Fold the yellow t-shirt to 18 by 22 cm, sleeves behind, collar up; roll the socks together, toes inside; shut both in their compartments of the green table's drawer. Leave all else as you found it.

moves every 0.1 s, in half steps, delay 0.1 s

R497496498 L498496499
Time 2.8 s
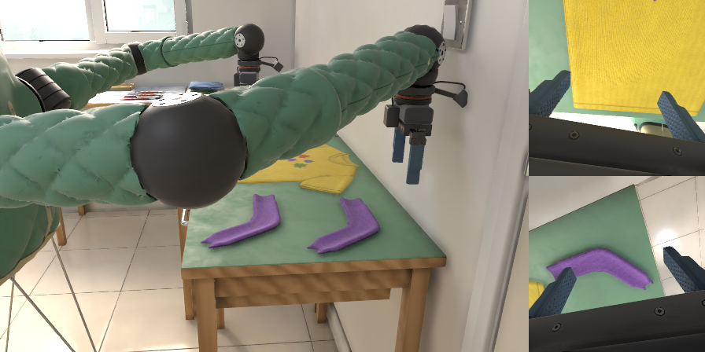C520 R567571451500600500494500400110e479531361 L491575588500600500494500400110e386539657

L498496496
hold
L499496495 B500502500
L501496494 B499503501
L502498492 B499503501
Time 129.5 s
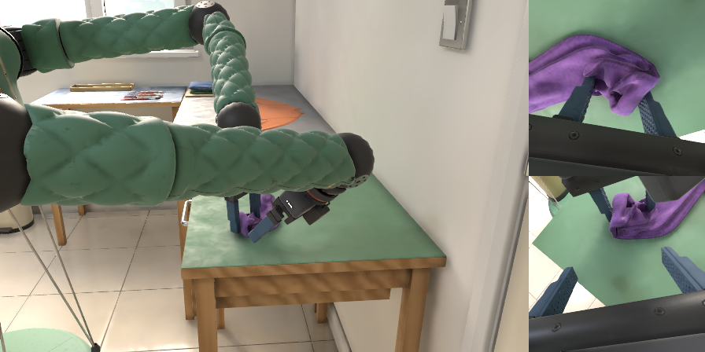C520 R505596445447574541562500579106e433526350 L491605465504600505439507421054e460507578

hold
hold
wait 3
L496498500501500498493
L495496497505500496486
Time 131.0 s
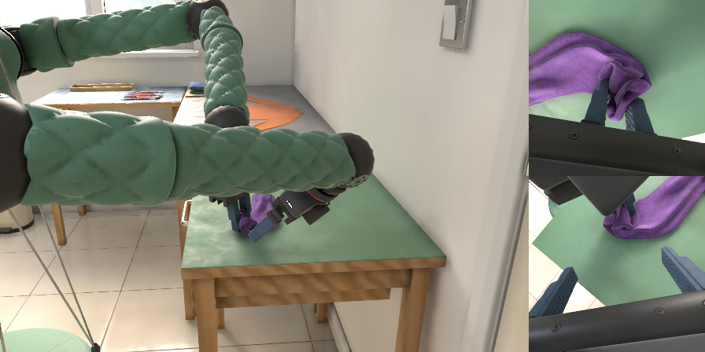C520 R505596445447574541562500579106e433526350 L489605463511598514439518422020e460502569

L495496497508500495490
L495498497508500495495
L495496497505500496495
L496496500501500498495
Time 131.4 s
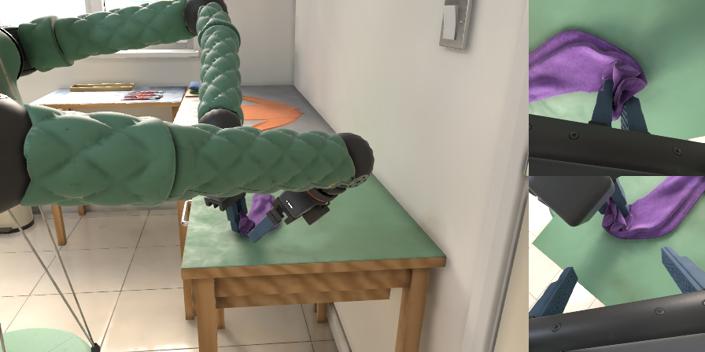C520 R505596445447574541562500579106e433526350 L489605462515597519440524424011e460500566

hold
hold
hold
L499496502492500505500
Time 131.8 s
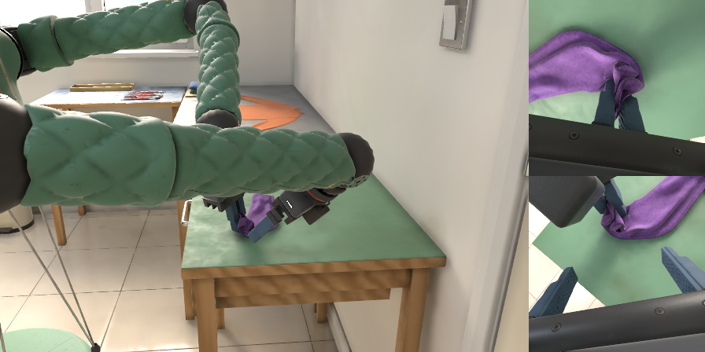C520 R505596445447574541562500579106e433526350 L488605461515597519440524424007e460500566

L499494502484500511500
L500492504477500519500
L500490504473500521500
L500492504471500522500
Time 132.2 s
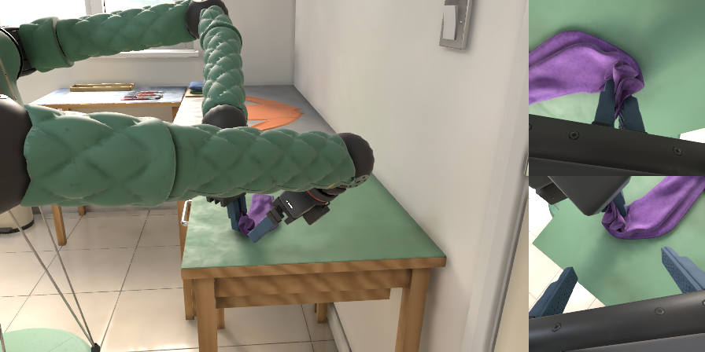C520 R505596445447574541562500579106e433526350 L489604462506600508439509422007e460507576

L500492504471500522500e501562557
L501492503471500522500e499562553
L501492503471500522500
L501494505470500524500
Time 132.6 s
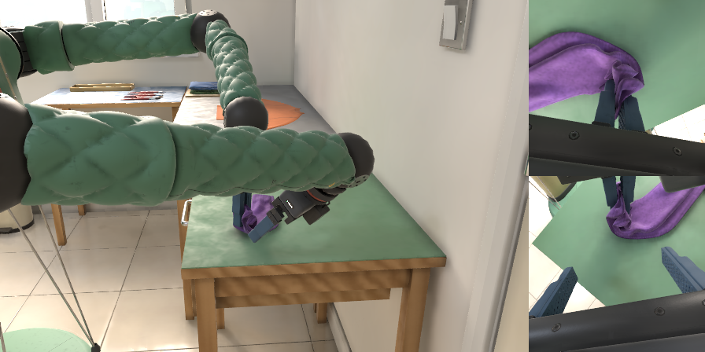C520 R505596445447574541562500579106e432526350 L489603462490599487439484422006e460517589

L501494505470500524500
L502494508470500524500
L501492505470500524500
L503494506471500522500
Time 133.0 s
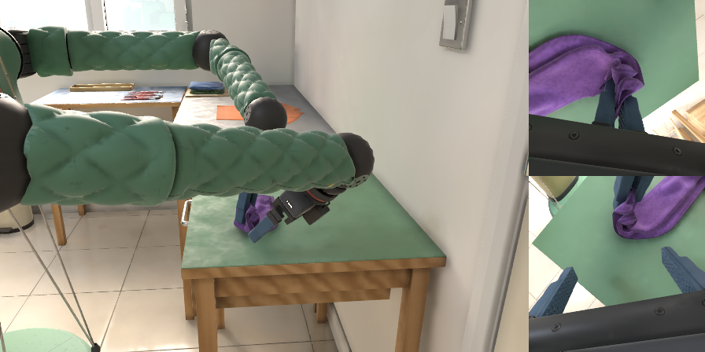C520 R505596445447574541562500579106e432526350 L490602463474591467444458429006e458532599

L503496506471500522500e487574525
Re510502511 L500498507471500522500
L502496508471500522500
L502496508471500522500
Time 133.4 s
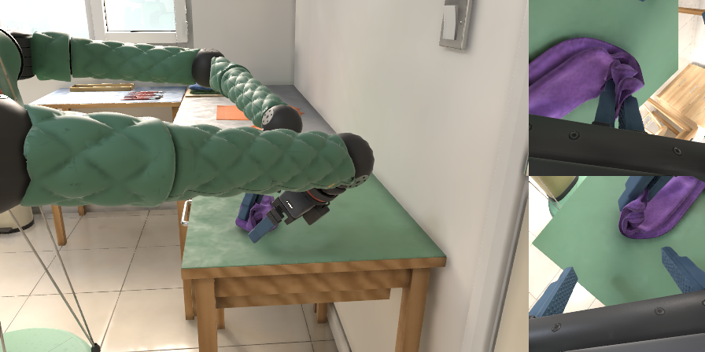C520 R505596444447574541562500579106e432526350 L491602464460577450452436439006e455545605

L503498506471500522500
L501498505474500520500
L501498505479500516500
L500498504488500509500
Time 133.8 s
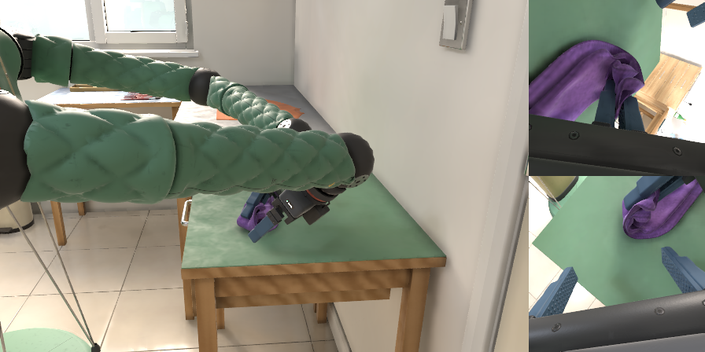C520 R505596445447574541562500579106e433526350 L492602465451561438462421452006e452556607

hold
hold
hold
hold
hold
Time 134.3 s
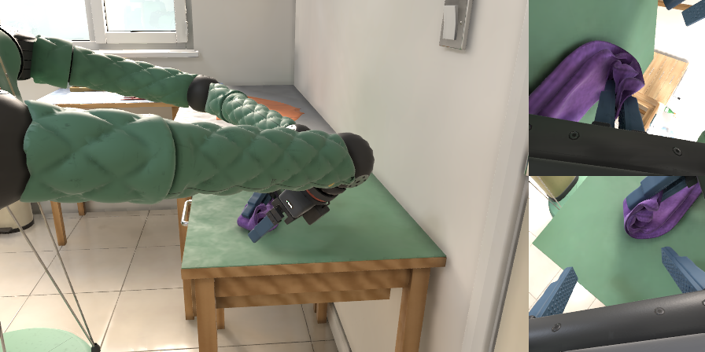C520 R505596445447574541562500579106e433526350 L492602466449556435465417456006e451560608

L495492497500500500514
L493486496500500500534
L491482492501500498500
L491482492504500498535
L491484495504500498500
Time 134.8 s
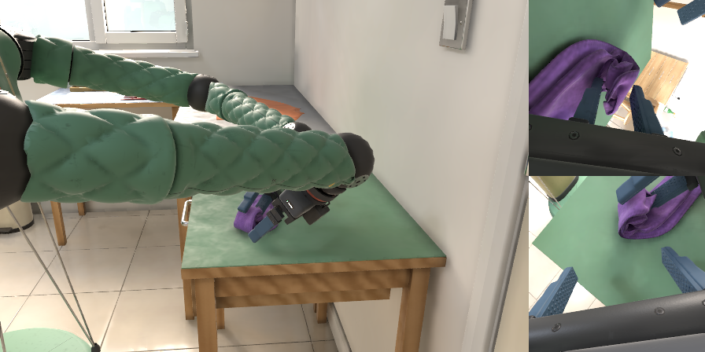C520 R505596445447574541562500579106e433526350 L491599464449557435465418456049e452558607

L496492500504500498506
L502490501504500498500
R499496502 L507490504505500496504
L510488506505500496500
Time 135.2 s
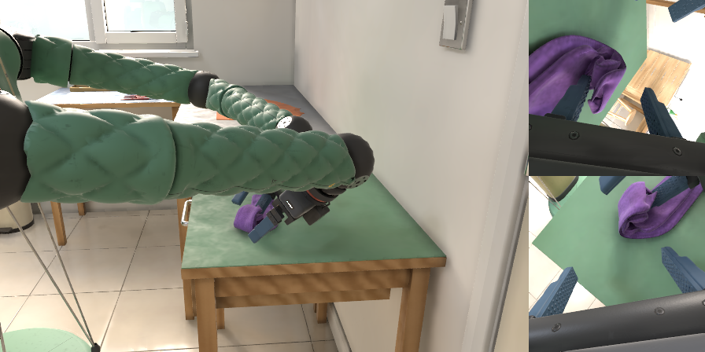C520 R505596445447574541562500579106e433526350 L491597464450559437464419454068e452556607

L514488508505500496504
L517488507506500494500
L515490509506500494500e510480483
L513488510509500493500e509476485
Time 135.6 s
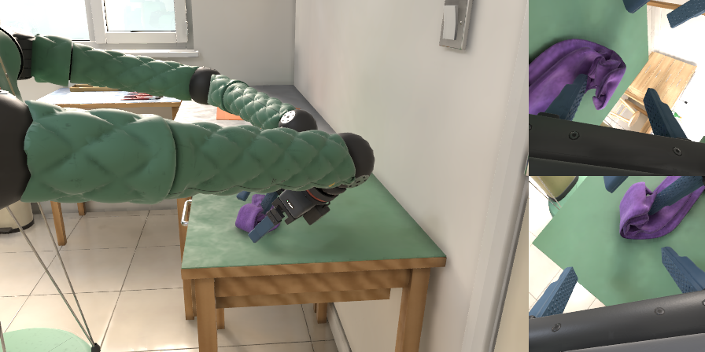C520 R505596445447574541562500579106e433526350 L494596465452562439461422451072e453553606

L514484511512500491504e509472485
L512482512514500488500e510468483
L510484511514500488500e509466485
L508482510513500489500e509466485
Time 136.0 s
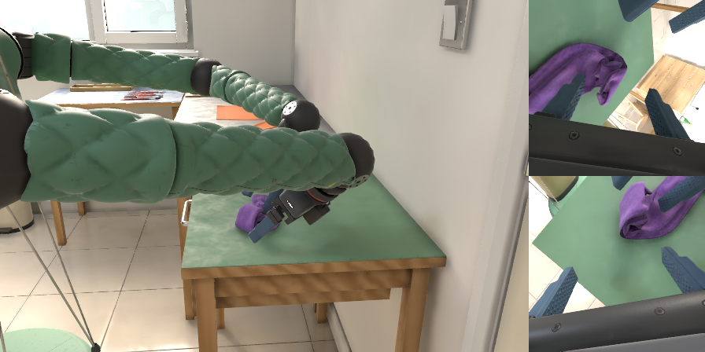C520 R505596444447574541562500579106e433525350 L497593467456571445456430444076e455544605

L505486508510500492500
L503490506506500494500
L500494504504500498503
hold
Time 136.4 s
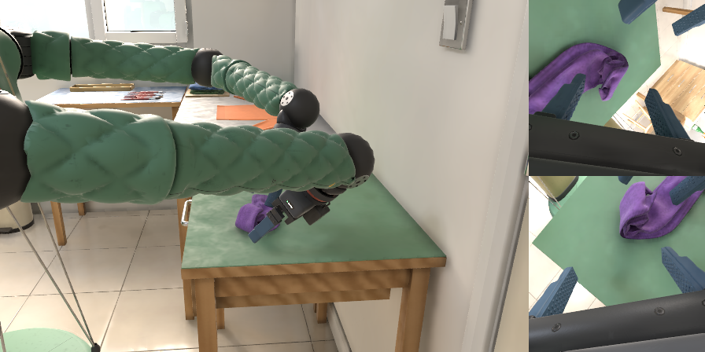C520 R505596444447574541562500579106e433526350 L498591468460576449453435440076e456539605

hold
hold
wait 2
L495496501505500496500
L494494503512500488500
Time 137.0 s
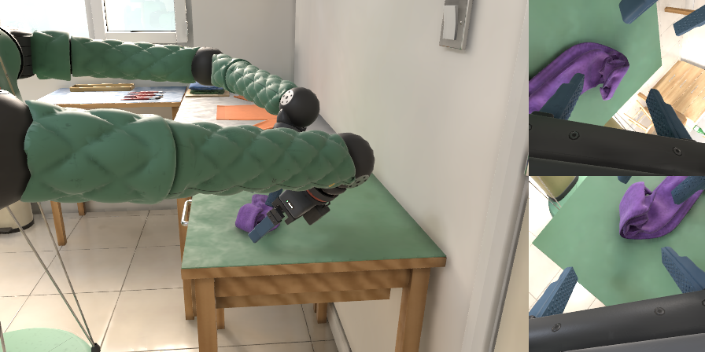C520 R505596445447574541562500579106e433526350 L498591468460577450453436439079e456538605

L492490502519500483500
L491490504523500481500
L489488503526500480500
L491490504528500480497e510438464
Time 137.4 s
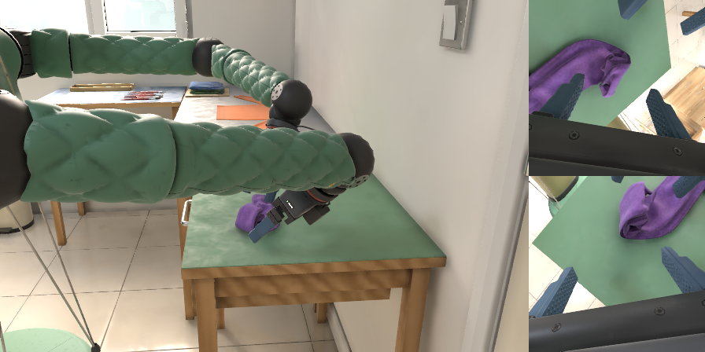C520 R505596444447574541562500579106e433526350 L497591468468586459447448433079e457530603

L491490504529500478500e509432457
L491492504528500477500
L489498503528500477500
L493496500528500477500
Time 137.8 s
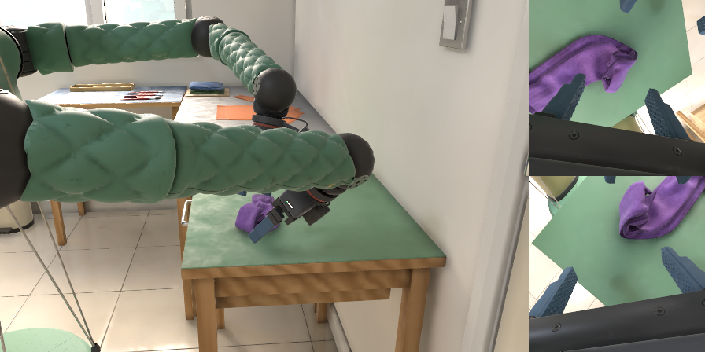C520 R505596444447574541562500579106e433526350 L495590469484597480440474424076e458512595

L490502497529500478500
L490508497529500478500
L491512495529500478500e504460426
L491516495530500476500
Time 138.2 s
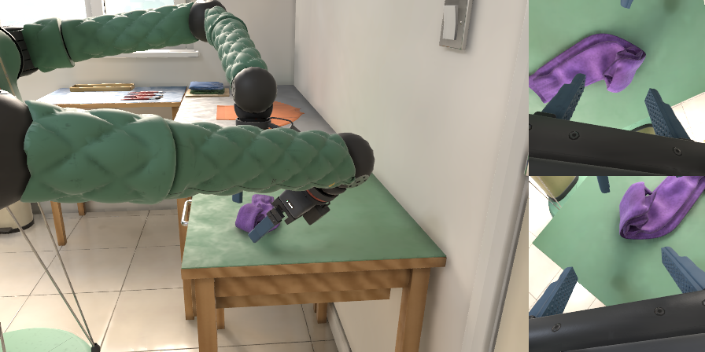C520 R505596444447574541562500579106e433526350 L494591468498600498438497421076e459504587

L493516496529500478500
L495516497526500480497
L497516498522500483497
L497516498515500486500
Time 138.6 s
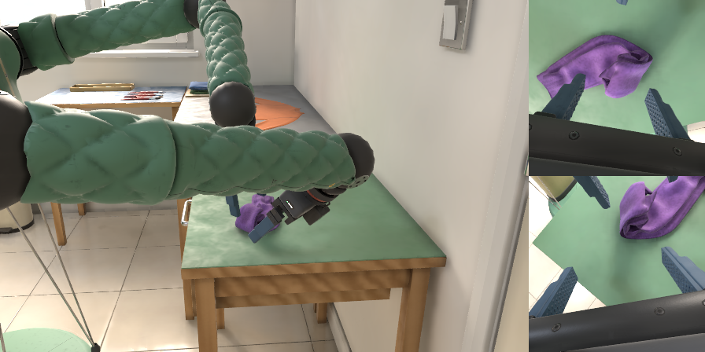C520 R505596444447574541562500579106e433526350 L493595467514597518440523423076e459496573

L497516501513500489500
L498514503511500490500
L498514503510500492500
L498512503509500493500e502508466
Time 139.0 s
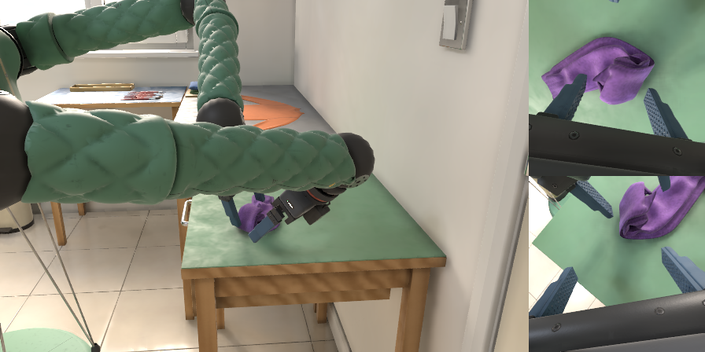C520 R505596445447574541562500579106e433526350 L493599467522593528442536426073e458494565

L499512502508500495500
L499508502505500496500
L499504502
hold
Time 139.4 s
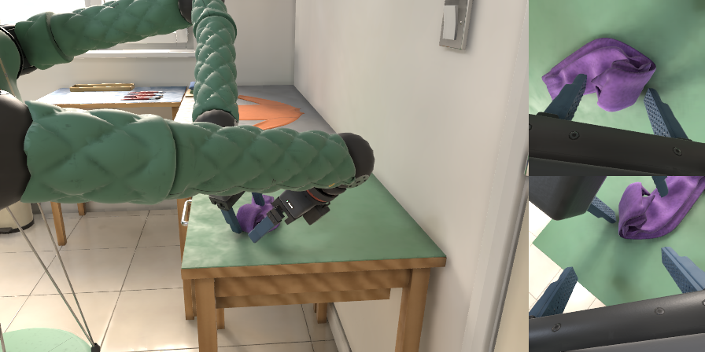C520 R505596444447574541562500579106e433526350 L493602467526591533444542428073e458494560

hold
L497498501501500498491
L496498500501500498483
L496500500
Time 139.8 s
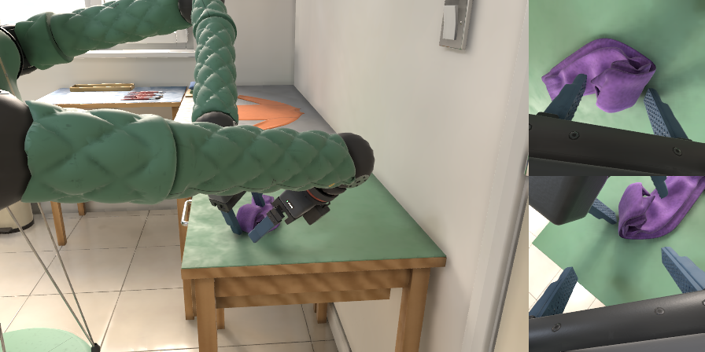C520 R505596445447574541562500579106e433526350 L493602467526590533444543429060e458494559

L496500500500500500487
L496500500501500498500
L497498501501500498491
L497498501
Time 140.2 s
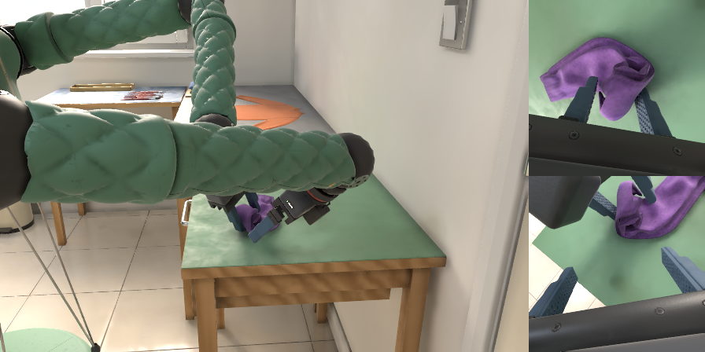C520 R505596445447574541562500579106e433526350 L493603466527590534444543429039e458494559

L497498501501500498492
L496500500
L497500498503500499492
hold
